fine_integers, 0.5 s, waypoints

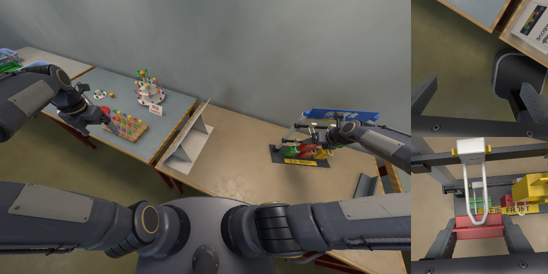R 417 -526 264, 41 -5 -91, -10 -99 0, 55. L 371 411 402, 0 0 -100, 0 -100 0, 110. Base. Head 0 54. Camera 44 -1 829, 58 0 -81, 0 -100 0
41666,-52597,26380,30391,-1580,6640,5484,37067,41068,40159,31409,0,-26,11000,0,0,0,19,9499

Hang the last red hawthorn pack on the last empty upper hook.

44940,-52900,26263,30378,-1581,6651,5257,37075,41069,40152,31412,0,-32,11000,3,-17,1,32,9497
